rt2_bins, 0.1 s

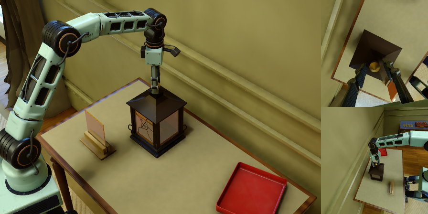R 589 128 302, 0 0 -100, -58 -82 0, 52. Base. Camera 0 -965 1285, 36 65 -66, 87 -50 -2

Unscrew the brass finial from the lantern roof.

0 128 128 128 128 128 128 220 128 128 128
